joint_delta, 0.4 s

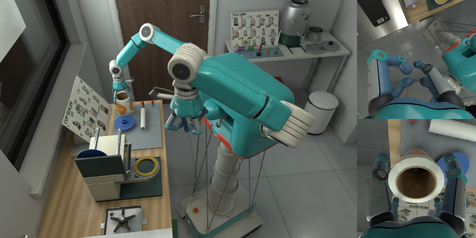R joints 80 90 -126 77 -57 47 134, 355 -650 137, -1 1 -100, 87 50 0, 126, tips 0 -73 123, 73 0 123, 0 73 123, -73 0 123. L joints 134 60 -88 74 -49 115 -41, 399 226 651, 0 0 -100, 0 -100 0, 6, tips 0 0 123, 19 0 91, 0 -19 91, -19 0 91. Torso joints 532. Base. Camera 660 670 1190, -34 -63 -70, -87 49 -3

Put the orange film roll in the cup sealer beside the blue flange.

R478486504488512483491500t500501500i499500500m500500500r500500500 Lt500501500i500500500m500500500r500500500
